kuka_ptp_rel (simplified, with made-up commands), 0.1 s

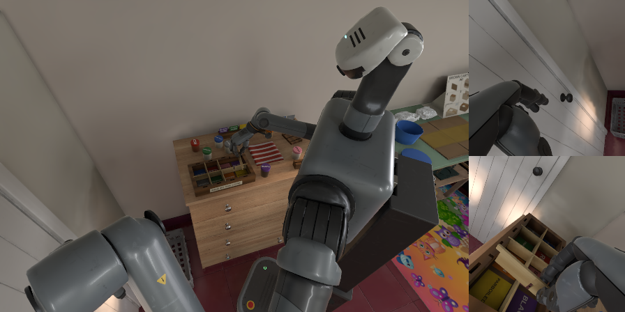R joints -15 36 -5 122 53 -63 -30, 441 -263 108, 4 5 -100, 72 70 6, 0, tips 17 38 123, 24 53 124, 6 52 124, -13 35 64. L joints -11 60 49 133 76 -101 17, 398 457 457, 0 0 -100, -100 0 0, 96, tips 17 13 122, 29 -106 123, 6 -107 125, -18 -107 121. Torso joints 927. Base. Camera 116 473 920, 30 -63 -72, -89 -45 2

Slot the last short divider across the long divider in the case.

R: PTP_REL {A1 1.79, A2 -0.82, A3 -1.04, A4 -1.63, A5 0.62, A6 -0.58, A7 -2.03}
L: PTP_REL {A1 0.01, A2 0.01, A3 0.06, A4 0.05, A5 0.04, A6 -0.06, A7 0.04}
